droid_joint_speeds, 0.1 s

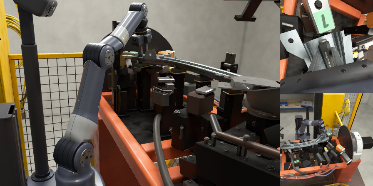R joints -40 30 24 2 107 97, 454 333 302, 23 22 -95, 80 52 32, 30. Torso joints 519. Camera -7 -813 480, 35 89 -29, 93 -36 2

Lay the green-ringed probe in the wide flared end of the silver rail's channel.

[-0.01, -0.02, 0.04, -0.02, -0.03, 0.00, 0.59, 0.000]
